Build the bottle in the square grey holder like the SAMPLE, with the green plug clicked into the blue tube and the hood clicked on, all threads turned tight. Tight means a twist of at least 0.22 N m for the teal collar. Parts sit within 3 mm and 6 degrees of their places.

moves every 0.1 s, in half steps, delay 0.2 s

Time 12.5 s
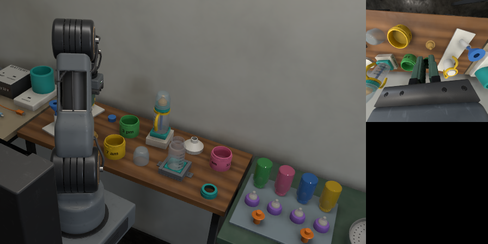C535 R434703556501600500402501519011e444610483

R408512548500520500500
R420516541500518500500
R438518532501514502500
R462516520501508502500
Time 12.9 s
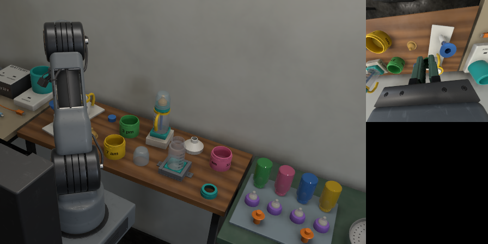C535 R414705566501600500406501534011e436617492

R480510511501504502500
R491506505
hold
hold
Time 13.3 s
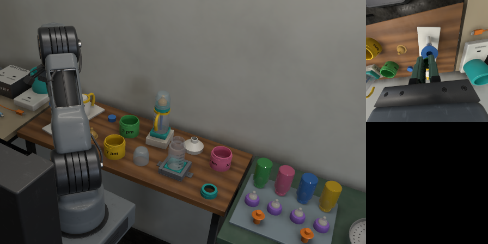C535 R404708570500600500409500541011e431622498

hold
hold
R498514501
R496528501
R496532501
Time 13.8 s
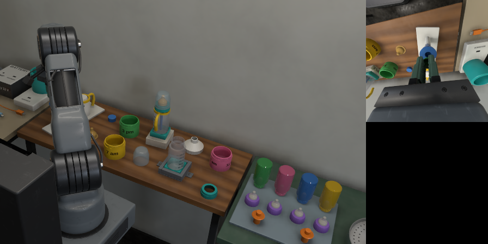C535 R404709571500600501409500540011e431622498

R498526501
R500520500
R500520500
R500520500
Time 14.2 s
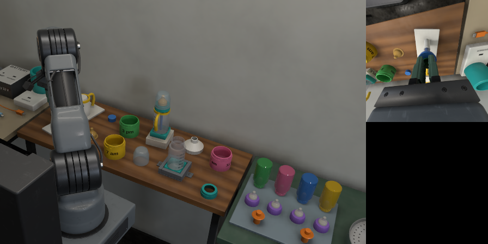C535 R404714571500600500409500540011e430624500

R502524499
R502524499497500500500
hold
R500524497
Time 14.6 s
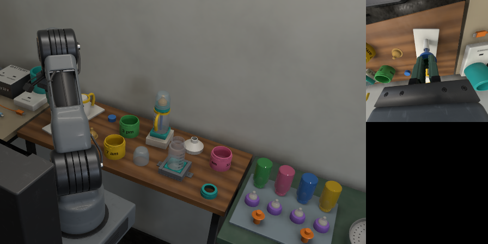C535 R404715571500600501409499540011e430625500

hold
hold
R502530496
R502534496
R502534496
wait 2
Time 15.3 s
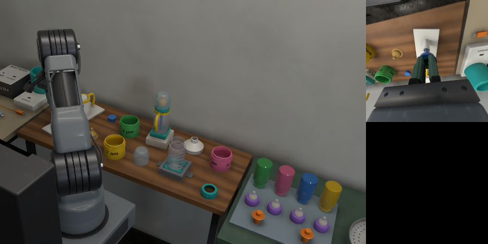C535 R404715571500600502409499540011e430625500

R500522497
R500506497
R500472497
R502436499
R503402497
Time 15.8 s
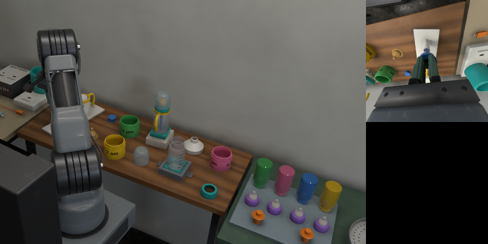C535 R404715571500600501409500540011e430625500

R507390497
R521392491
R540404483
R564424474
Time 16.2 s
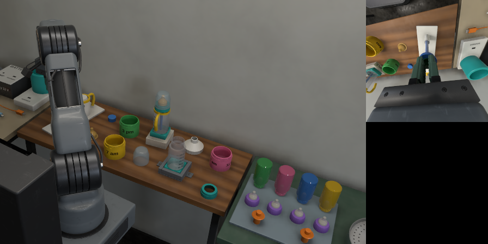C535 R405695570500600500409500540011e433618493

R583444466
R597462461
R603476458
R607486457
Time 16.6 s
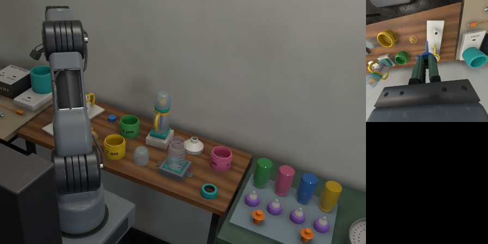C535 R419680565500600500409499540011e441610482

R607492457
R609492456
R609492456
R607492457
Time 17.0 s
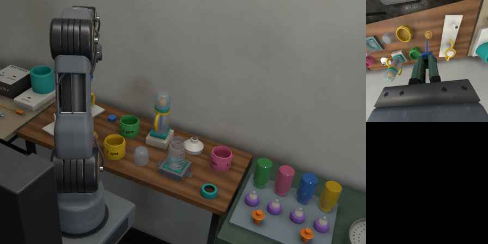C535 R441677556499600500409499540011e448605472

R607492457
R609490456
R609490456
R609492456
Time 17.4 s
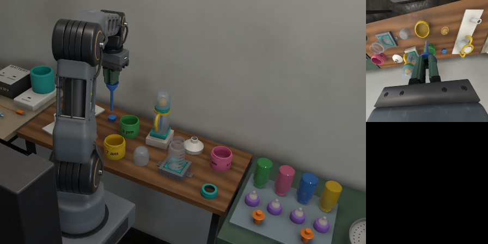C535 R461675548499600500409499540011e452603466

R607492457
R610492458
R610492458
R605500459
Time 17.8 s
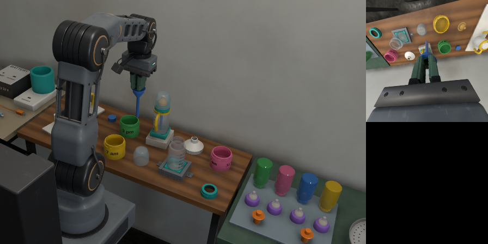C535 R486673537499600500409499541011e455602460

R600512461
R586536467
R567558474
R540582486
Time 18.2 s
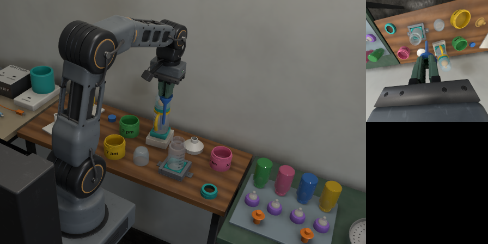C535 R505673530499600500409500541011e459603461

R521594494
R509590498
R503576500
R500550500
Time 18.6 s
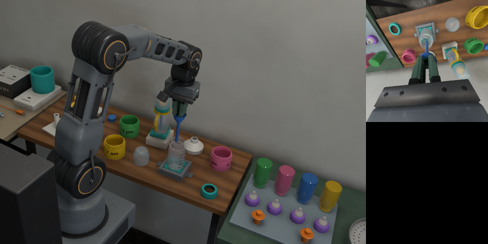C535 R515690526500600499409500540011e466605467

R500528500
R500512500
hold
hold
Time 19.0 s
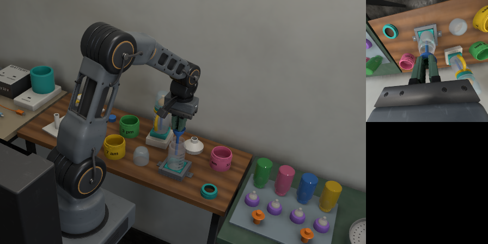C535 R515700526500600500409500540011e468606469

hold
hold
R501514502503500500500
R504530502506500501500
R504538502506500501500
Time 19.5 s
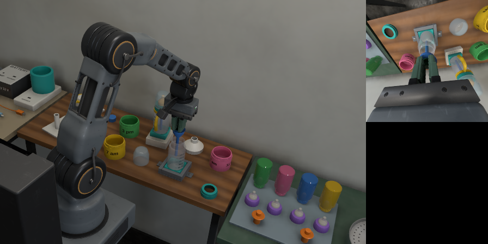C535 R515700526500600500409500540011e468607469

R503536500
R500526500
R499518498
R500510500
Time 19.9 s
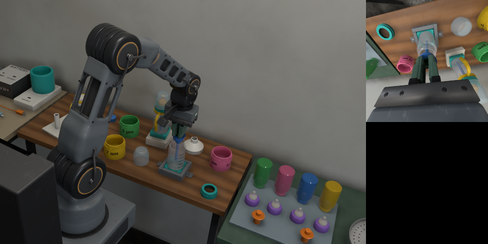C535 R515707526500600503409499540011e470608472

hold
hold
hold
R500504500
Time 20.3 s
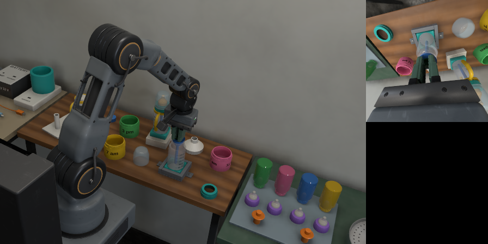C535 R515710526500600503409499540011e471608473

R498510501
hold
R500504500500500500515
hold
hold
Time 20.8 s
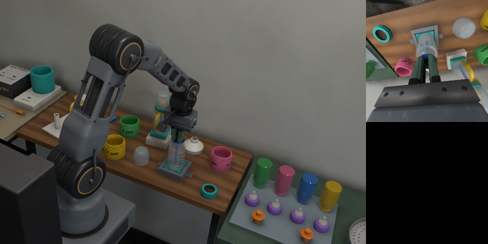C535 R515711526500600503409499540011e471609473

hold
hold
hold
hold
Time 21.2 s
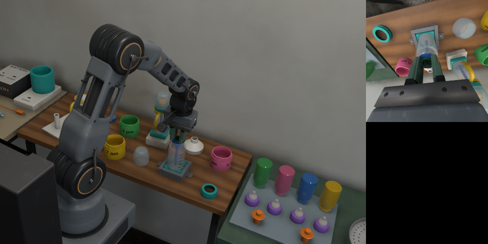C535 R515711526500600503409499540026e471609473

hold
R500488500
R498474501500500500540
R494454505500500500540
R484442513500500500540
R468444524497500500540
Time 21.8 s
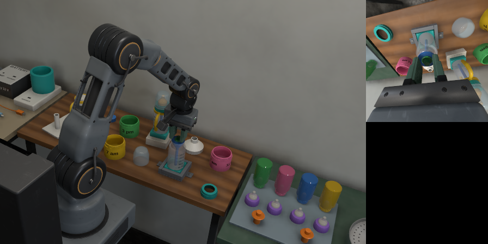C535 R515708526500600503409499540026e469608471

R452456536494500499540
R435478550494500499500
R424498559
R416512565
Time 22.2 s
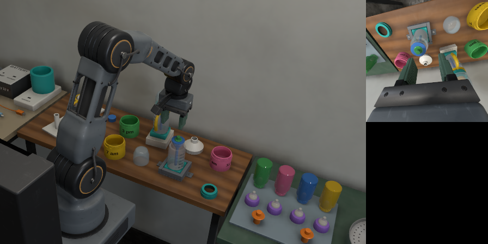C535 R509698531500600501409500540054e465606470

R417516567
R416520568
R416520568
R415520566
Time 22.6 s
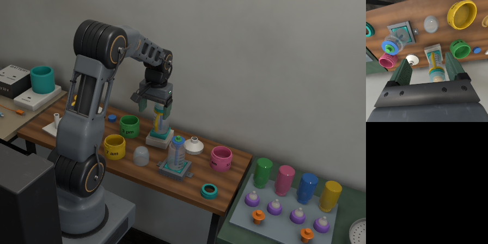C535 R490699546501600500409501540076e461608478

R415520566
R415520566
R416520568
R416518568
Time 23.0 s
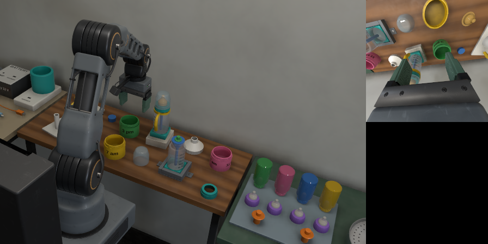C535 R472703560501600500409501540076e457613488

R416518568
R416520565
R416522565
R416522568
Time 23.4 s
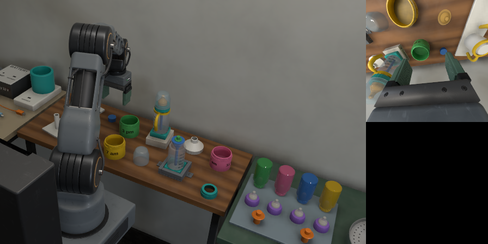C535 R454707574500600500409501540076e450620499

R416522568
R418524564
R424526559
R436526551
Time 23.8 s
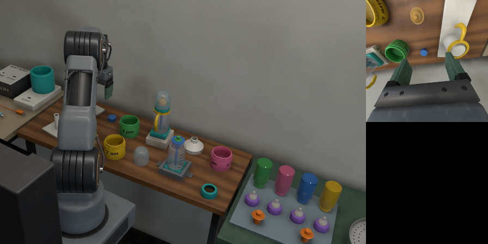C535 R436712587500600500409501541076e443632510

R450524540
R469518525
R484512513
hold
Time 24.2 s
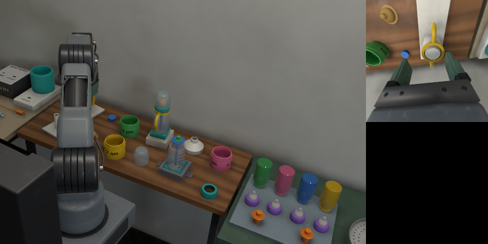C535 R424717596500600500409500541076e438643516

R500502503
hold
hold
hold
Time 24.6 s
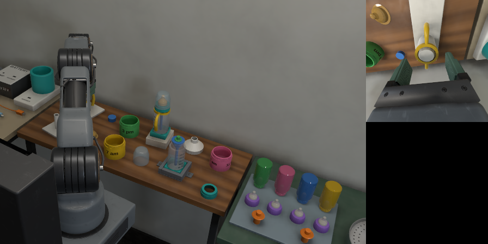C535 R422718598500600500409500541076e437646517

R503514500
R504532502
R501540502
R500538500
R500528500
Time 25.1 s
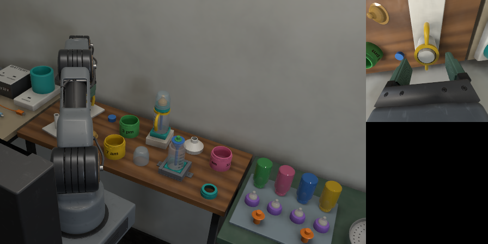C535 R423721598500600500409500540076e437647518

R500522500
hold
R500502500
hold
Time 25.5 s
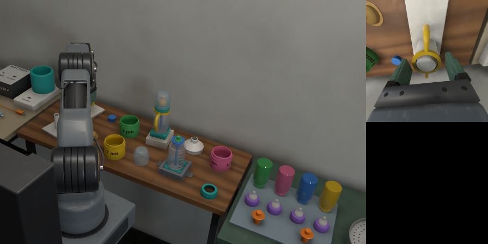C535 R423728598500600500409500540076e437650519

R500500500500500500477
R500500500
hold
hold
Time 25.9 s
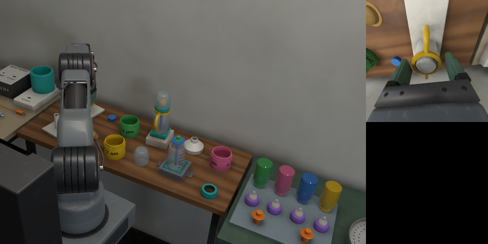C535 R423728598500600500409500540076e437650519

hold
hold
hold
hold
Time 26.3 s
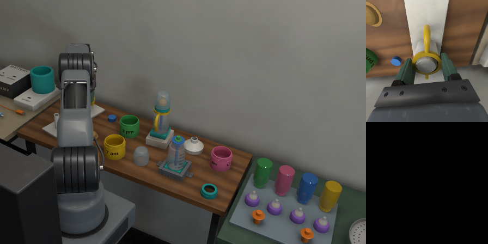C535 R423728598500600500409500540058e437650519

R500500500500500500492
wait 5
R502488499
R502474499500496500500
R503450497500490500500
R506430495500482500500
R516414487500474500500
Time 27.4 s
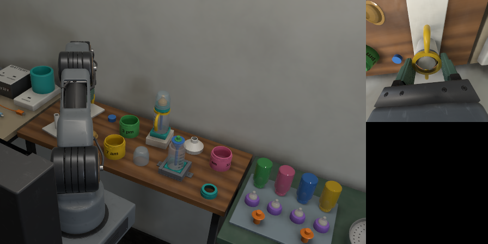C535 R423725598500600500408500539058e437649519

R528412477498468501500
R545422464498464501500
R559438452500464500500
R572458442500464500500
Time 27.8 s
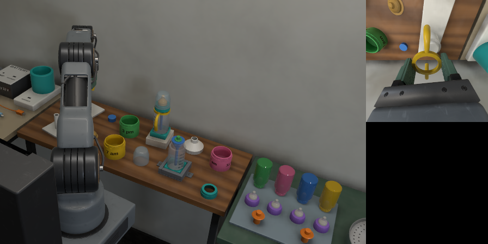C535 R427707595500600500402500520058e439639514

R579470436499464498500
R584478435499464498500
R584480435500464500500
R584480435500464500500
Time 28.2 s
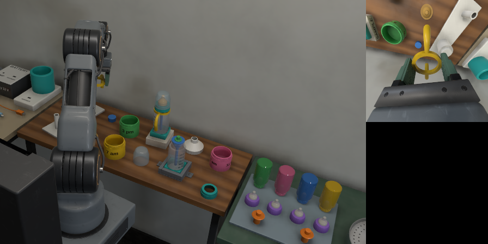C535 R445698581500600500401500490058e448621500

R585480434500464500500
R584480432499464498500
R584480435499462498500
R585480434499462498500
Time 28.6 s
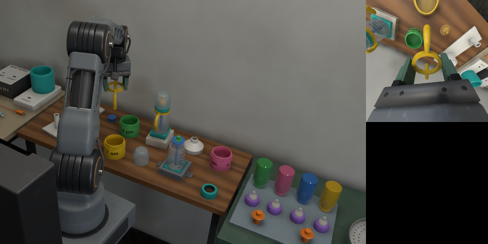C535 R460694569499600500405500467058e453614491

R587480435500464500500
R585480437500464500500
R585480437499464498500
R584480435499464498500
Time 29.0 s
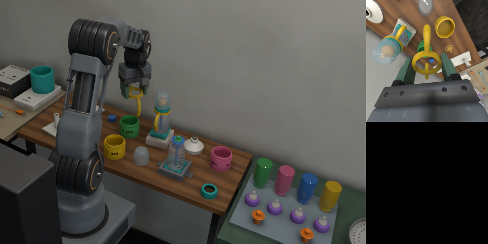C535 R478690555499600500418500443058e457608480

R587480435500462500500
R585484437500462500500
R584494438499464498500
R579514442499464498500
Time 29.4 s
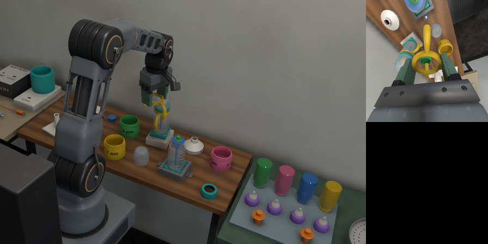C535 R496686542499600500436500423058e460605471

R572536449499464498500
R555562460500464500500
R538578474500466500500
R522576485500472500500
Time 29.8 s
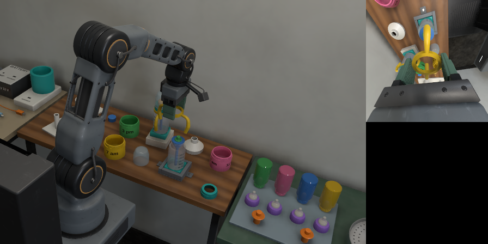C535 R513693529499600500461500408058e466606468

R511566494500476497500
R503544497502484499500
R500526500500492500500
R500510500
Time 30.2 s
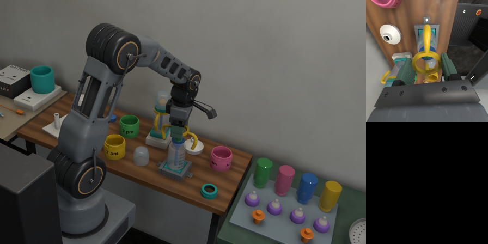C535 R516705527500600500477500403058e470608472

hold
hold
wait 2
R497516500
R496532498
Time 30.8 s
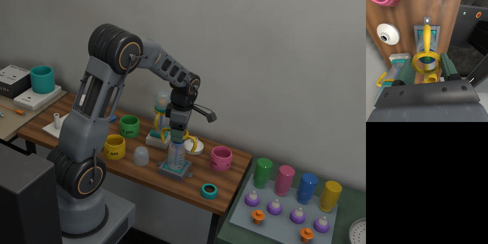C535 R516708527500600500479500402058e471609473

R497534500
R500524500
R500512500
hold
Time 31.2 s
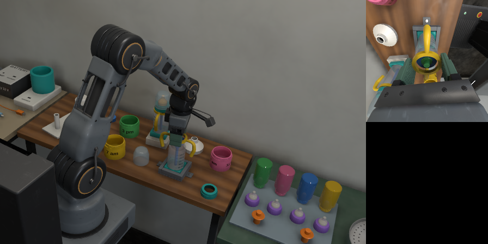C535 R515712527500600500479500402058e472610475

hold
hold
R500512500
R500522500
R500526500
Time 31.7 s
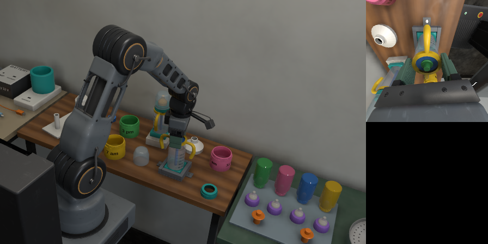C535 R515714527500600500479500402058e473610476

R500520500
hold
R500502500500498500516
hold
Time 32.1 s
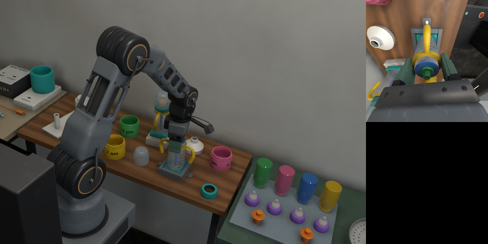C535 R515719527500600500479500402058e475612478

hold
hold
hold
hold
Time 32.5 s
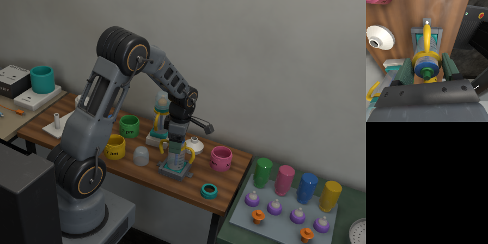C535 R515719527500600500480500402067e475612478

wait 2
R500490500
R500476500
R494456502
R485442504500500500476
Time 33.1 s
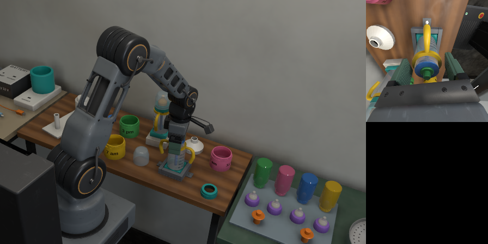C535 R515718527500600500480500402074e474612478

R469440512
R451450519
R430474528
R414496533500498500500
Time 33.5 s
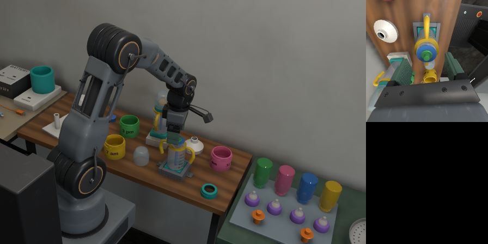C535 R512707528500600500480500402074e469608473

R409514537
R408524538
R407532541
R409534543
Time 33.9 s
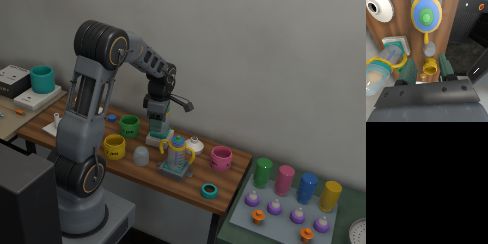C535 R495705535501600500480500402050e463606473

R410534544501498502500
R411532546
R411534549
R411534549
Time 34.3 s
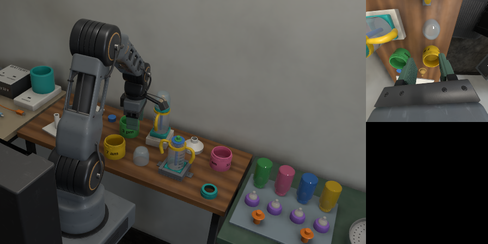C535 R476712543500600500481500402050e458608479

R412534550500498500500
R413532552
R418534551
R422536547
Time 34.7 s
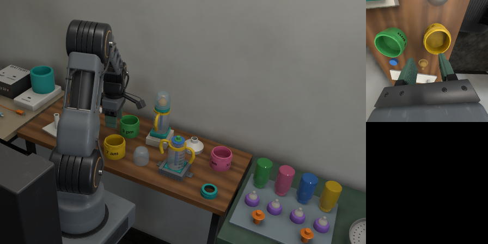C535 R455719555501600500482500402050e451615491

R436536539
R453534530501498502500
R473526517
R489516509
